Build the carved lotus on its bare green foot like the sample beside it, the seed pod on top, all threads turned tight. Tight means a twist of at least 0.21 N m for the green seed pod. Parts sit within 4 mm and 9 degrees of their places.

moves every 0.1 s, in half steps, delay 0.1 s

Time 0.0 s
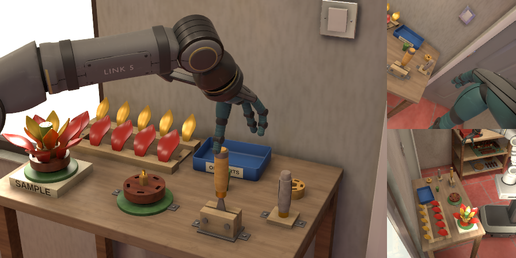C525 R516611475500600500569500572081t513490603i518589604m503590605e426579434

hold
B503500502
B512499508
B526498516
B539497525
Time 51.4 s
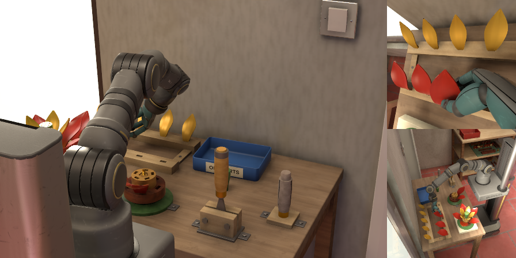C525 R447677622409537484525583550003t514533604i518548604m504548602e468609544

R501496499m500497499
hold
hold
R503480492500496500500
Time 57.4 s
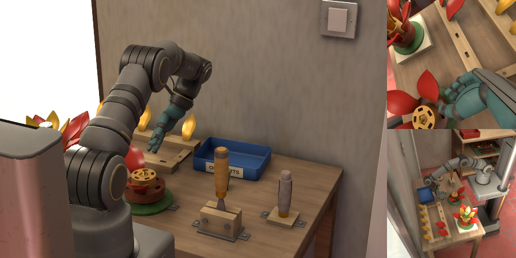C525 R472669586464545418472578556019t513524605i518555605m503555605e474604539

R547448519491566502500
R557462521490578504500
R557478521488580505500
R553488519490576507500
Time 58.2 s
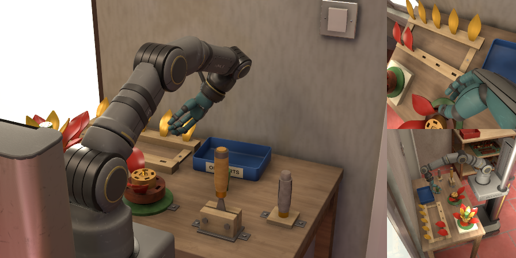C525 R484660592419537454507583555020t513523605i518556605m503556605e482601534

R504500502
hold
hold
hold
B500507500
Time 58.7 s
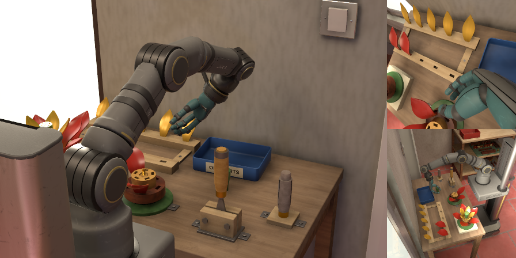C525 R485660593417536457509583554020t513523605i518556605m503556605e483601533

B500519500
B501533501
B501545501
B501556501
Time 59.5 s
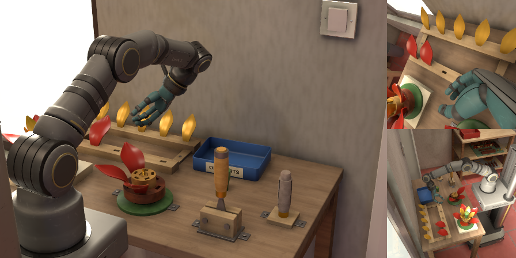C525 R457660607418536457508583554020t513523605i518556605m503556605e455601547

B501557501
B501548501
B501537501
B501523500
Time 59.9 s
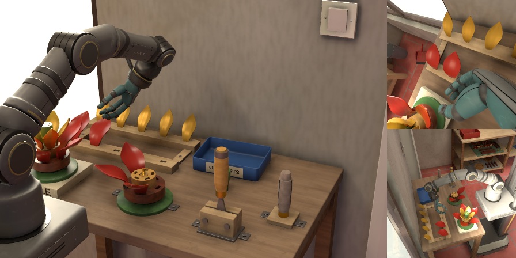C525 R435661618418537456508584554020t513523605i518556605m503556605e434601558

B500510500
hold
hold
hold
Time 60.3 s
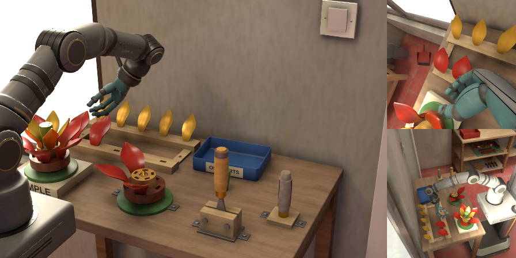C525 R430660621418536456508583554020t513523605i518556605m503556605e428601561

hold
hold
hold
R520502507500508500500
R539508516497518500500
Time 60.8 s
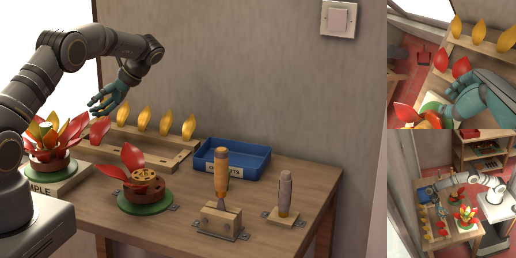C525 R430660621418536456508583554020t513523605i518556605m503556605e428601561

R565530527496534501500
R581554532494544503500
R572582532494544503500
R550598525496538501500
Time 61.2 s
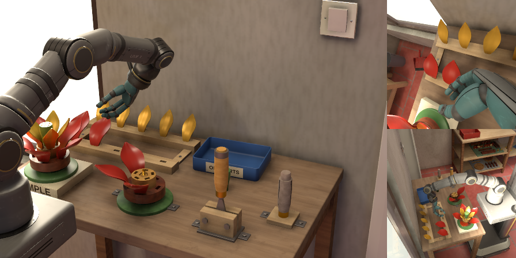C525 R438664625412535467515584551020t513523605i518556605m503556605e432607562

R515594519
R482578513
R457556512
R443538512501502499500
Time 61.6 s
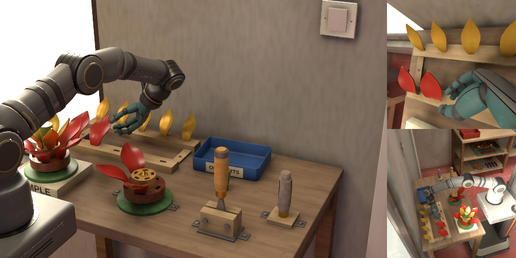C525 R442678628408534481522586547020t513523605i518556605m503556605e436615564

R439524510506502497500
R443516506509502495500
R459510502509500495500
hold
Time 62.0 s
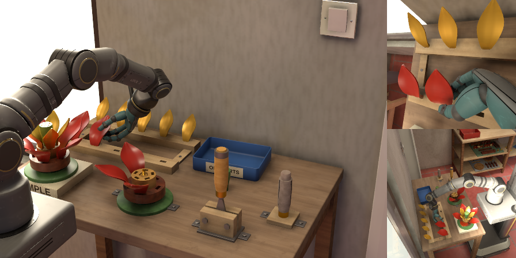C525 R434683630408535483523584548020t513523605i518556605m503556605e432612564

hold
hold
hold
Rt500504500i500498500m500497500
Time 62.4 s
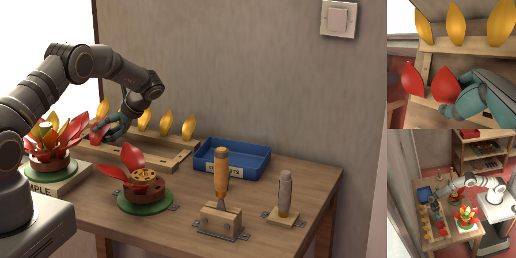C525 R431684630409537483525583550020t513523605i518556605m503556605e431609564

Rt500507499i500495499m500495498
Rt500507499i500495499m500495498
Rt501508499i500495499m500495498
Rt501507499i500495499m500495498
Rt501507498i500495498m500495497
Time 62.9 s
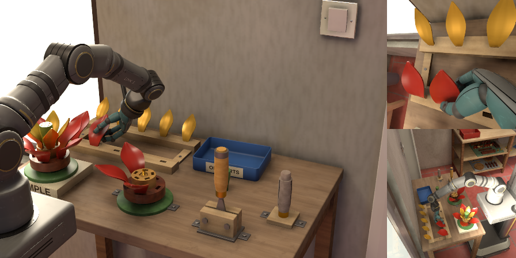C525 R431684630409537483525583550008t513530604i518551604m503551603e431609564

Rt501509497i500495498
Rt501509497i500495498
Ri500495498m500496499
Rm500497499
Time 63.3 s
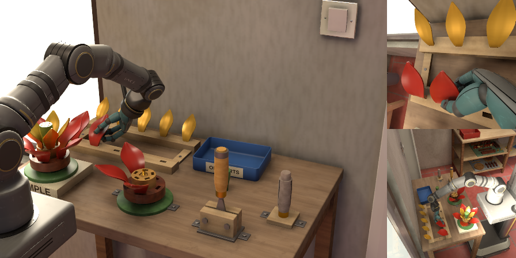C525 R431684631409537483525583550004t514532604i518548604m503549602e431609564

hold
Rm500498500
hold
hold
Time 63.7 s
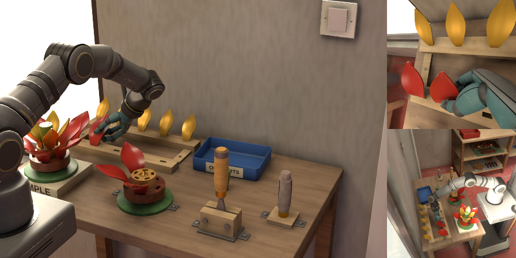C525 R431684631409537483525583550004t513532604i519548603m503549602e431609564

R500482500
R500466500
R500452500
R499452499
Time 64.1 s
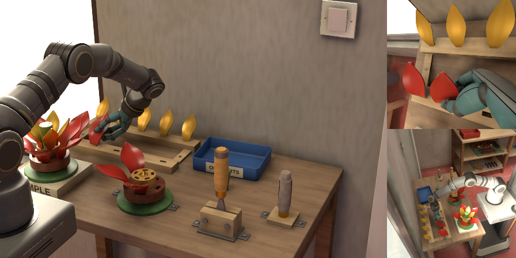C525 R431682631409538483525583550003t513532604i519548604m503549603e431608564

R499464499
hold
hold
hold
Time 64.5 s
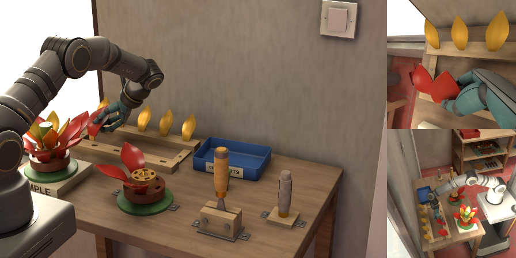C525 R431676631409537483525583550003t513533604i519548604m503549603e430605563

hold
R507478499
R517456498
R543430491
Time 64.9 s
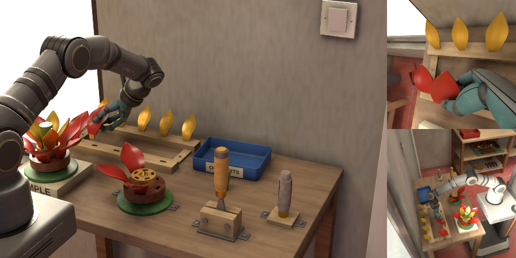C525 R431675631409537483525583550003t513533604i519548604m503549603e430605563

R569416478
R600416455
R621428430
R630446405500504500500
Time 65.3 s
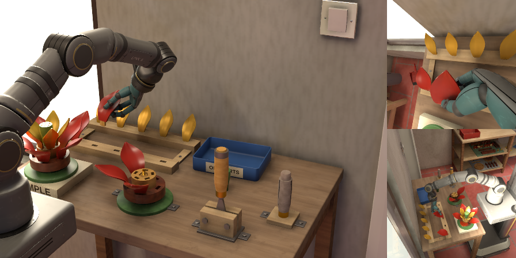C525 R442663627409538483525583550003t513533604i519548604m503549603e432603560

R631464385500508500500
R622478370500512497500
R611492358500514497500
R600504349499518496500
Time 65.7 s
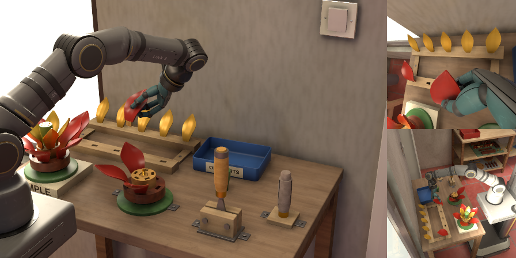C525 R461657610408538488528582549003t513533604i519548604m503549603e439601552

R588516344499520496500
R572532345497522494500
R555546352497522494500e506472451
R535558384499518496500
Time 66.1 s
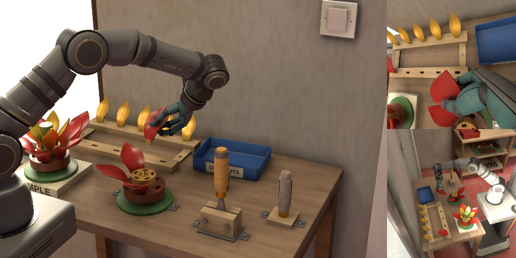C525 R475660586409540497535582546003t513533604i519548604m503549603e442595542

R519564420499514496500
R509562457
R504556480
R502538493
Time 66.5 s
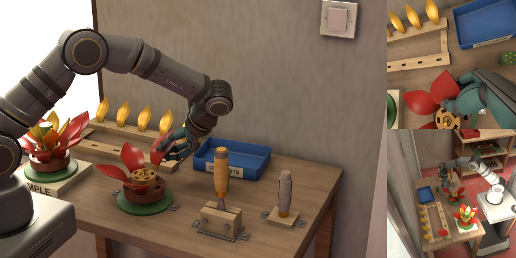C525 R478670574409542504540581542003t513533604i519548604m503549603e444594538

hold
R500508500
hold
hold
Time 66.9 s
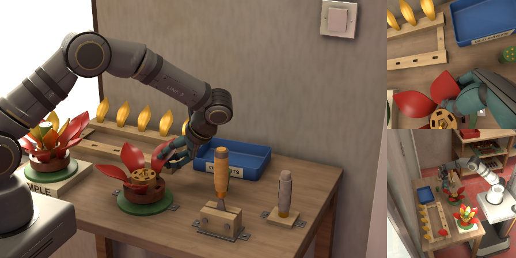C525 R478673573410543504540581542003t513533604i519548604m503549603e445595538

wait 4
R500498503
hold
hold
hold
R500500500
hold
hold
R499502501
hold
R499504501
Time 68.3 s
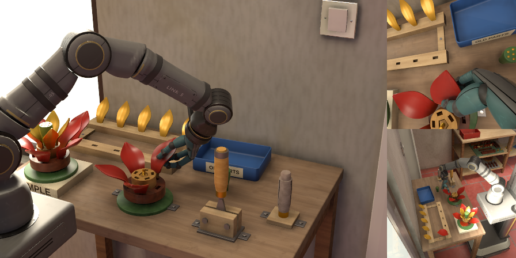C525 R478673574410543504540581542003t513533604i519548604m503549603e445595538

R499506501
R500510500
R500512500
R500510500
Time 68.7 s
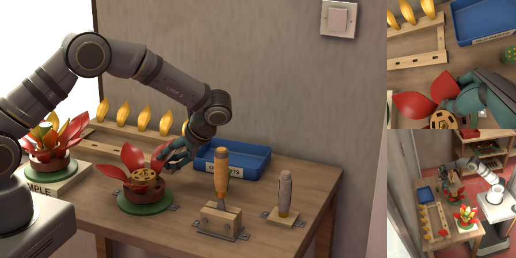C525 R478674574410543504540581542003t513533604i519548604m503549603e445595538

hold
hold
hold
hold
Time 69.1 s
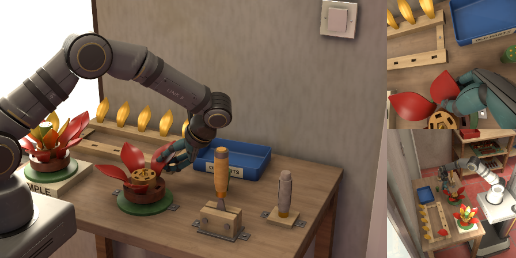C525 R478676574410543504540581542003t514533604i519548604m503549603e446596538

R500502500
R500506500
R501512501
R501514501
R501514501501498501500
R500510500
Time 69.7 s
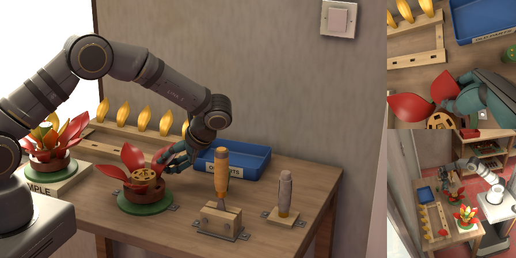C525 R478677574410543504540581542003t514533604i519548604m503549603e446597539

hold
hold
hold
Rt500505499i500497499m500499500
R501500499t500501500i500499500m500499500
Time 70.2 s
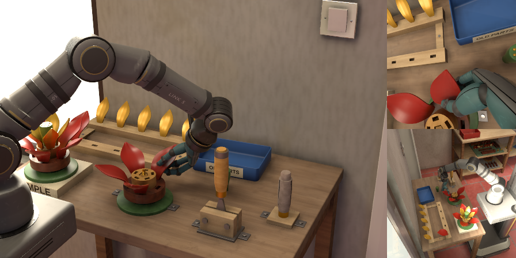C525 R478678574409542503539581543003t514533604i519548604m503548603e447598539

Rt500499500i500501500m500501500
Rt500499500i500502500m500502500
R501498499t500498500i500503500m500503500
R504498499t500498500i500503500m500504500
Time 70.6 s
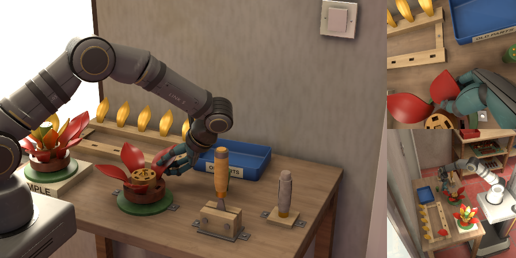C525 R478678574409542503539581543006t514531604i519550604m503549603e447598539

R515494492t500497500m500502500
R526492484t500495500i500502501m500501501
R539488475t499495500i499502501m500502502
R547484468t499496500
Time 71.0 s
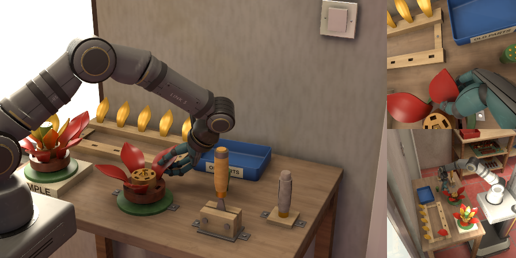C525 R480678573409542503539581543012t514528604i519553604m503552603e448598538

R547478468t499497500m500502501
R542468472i499501500m500502500
R528454480m500502500
R508440490500498500500
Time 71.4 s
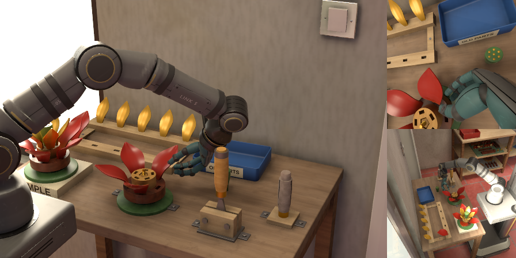C525 R487675568409542503539581543018t513524604i518554605m503554605e451601536

R468432510500492503500m500501501
R429432529497486506500i500501501
R396442555497480508500
R378456577497478508500
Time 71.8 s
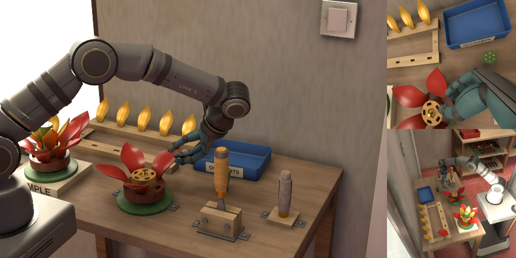C525 R485665568409541501537582544019t513524604i517555605m503556605e448597535

R368474596497478508500
R371486610495480507500
R376498619495482507500
R383506626497486506500
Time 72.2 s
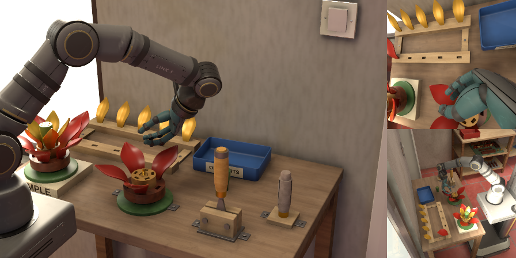C525 R466660581408537490529584546020t513524604i517556606m503556605e438589540

R389516631498490504500
R395522637500492503500
R402532639
R410538642
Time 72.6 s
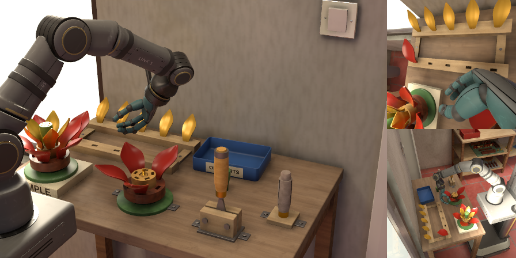C525 R448661600408535482524585546020t513524604i517556606m503556605e433590547

R419548642
R427556640500502500500
R436564626
R446570607
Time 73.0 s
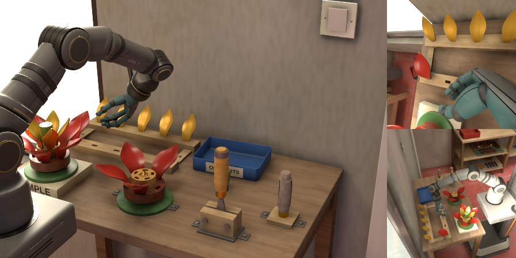C525 R435668622408535481523586547020t513523604i517556606m503556605e431600558

R451568574
R453562546
R449548525
R443536514504500499500
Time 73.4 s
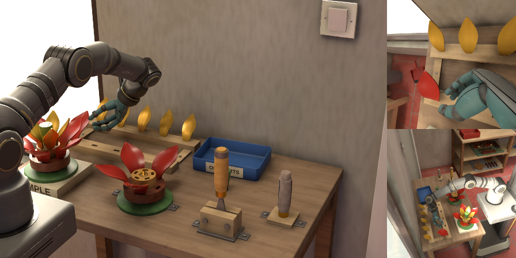C525 R427678636408534481523586546020t513523604i517556606m503556605e429612566

R440524509506500497500
R443516506509500495500
R462508503
R479504500506500497500
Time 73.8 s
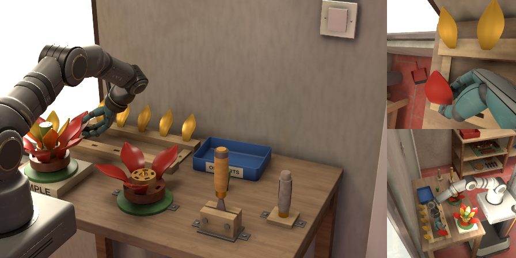C525 R418683638408536482523584548020t513523604i517556606m503556605e426611568

hold
hold
hold
hold
